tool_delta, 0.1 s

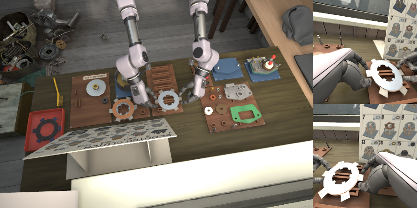R -12 791 377, 55 83 3, -4 7 -100, 15, tips 15 25 124, 22 68 126, 5 43 74, -11 40 66, -27 38 59. L 123 793 397, -66 74 -14, -30 -9 95, 15, tips 15 -25 124, 22 -67 126, 5 -43 74, -11 -40 66, -27 -37 59. Base. Camera 814, 0 91 42, 100 0 0

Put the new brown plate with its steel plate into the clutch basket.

R500500500500500500494t500504500i499494500m500501499r500500500l500500499 L500500500500500500493t500495500i500506500m500500500r500500499l500500500
